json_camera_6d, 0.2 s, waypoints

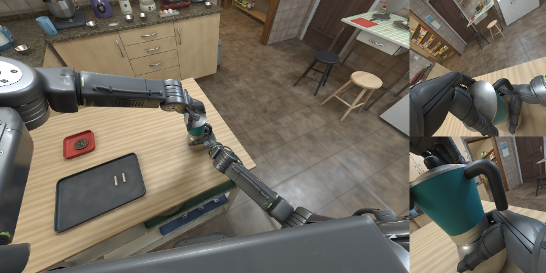R -39 -4 715, -83 -6 56, 40 -75 52, 77, tips 15 -10 103, 18 76 106, 4 82 106, -9 85 103, -22 79 90. L -32 -63 625, -2 60 80, -53 67 -52, 81, tips 14 12 102, 18 -91 104, 4 -82 106, -10 -79 103, -24 -89 84. Base. Camera 620, 0 -58 -81
{"right": {"position": [-0.039, -0.004, 0.715], "rotation": [-0.389, -0.656, -0.647, 0.404, -0.753, 0.520], "gripper": 0.077, "thumb": [0.015, -0.010, 0.103], "index": [0.018, 0.076, 0.106], "middle": [0.004, 0.082, 0.106], "ring": [-0.009, 0.085, 0.103], "little": [-0.022, 0.079, 0.090]}, "left": {"position": [-0.032, -0.063, 0.625], "rotation": [0.850, 0.432, -0.302, -0.527, 0.671, -0.521], "gripper": 0.081, "thumb": [0.014, 0.012, 0.102], "index": [0.018, -0.091, 0.104], "middle": [0.004, -0.082, 0.106], "ring": [-0.010, -0.079, 0.103], "little": [-0.024, -0.089, 0.084]}, "base": [0.000, 0.000, 0.000]}

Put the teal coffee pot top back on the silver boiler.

{"right": {"position": [-0.039, -0.001, 0.718], "rotation": [-0.385, -0.662, -0.643, 0.403, -0.748, 0.528], "gripper": 0.062, "thumb": [0.010, 0.024, 0.106], "index": [0.016, 0.052, 0.103], "middle": [0.004, 0.068, 0.105], "ring": [-0.009, 0.079, 0.104], "little": [-0.021, 0.071, 0.092]}, "left": {"position": [-0.036, -0.069, 0.616], "rotation": [0.857, 0.425, -0.293, -0.516, 0.714, -0.474], "gripper": 0.081, "thumb": [0.013, 0.012, 0.103], "index": [0.018, -0.090, 0.104], "middle": [0.004, -0.085, 0.106], "ring": [-0.010, -0.082, 0.103], "little": [-0.024, -0.091, 0.083]}, "base": [0.000, 0.000, 0.000]}
